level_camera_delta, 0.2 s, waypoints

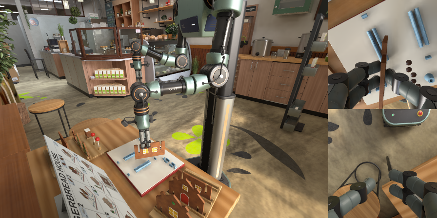R -181 286 1085, 0 100 0, 26 0 -97, 17, tips 0 -18 146, 12 17 147, -12 17 147. L -91 423 559, 3 100 -7, -24 8 97, 1, tips 0 10 145, 12 -8 146, -12 -8 146. Base. Camera 546, -1 42 91, 100 2 0

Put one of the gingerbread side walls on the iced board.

R500500500500500500501i500500500m500500500 L458498518500481501499t500486494i500511496m500511496
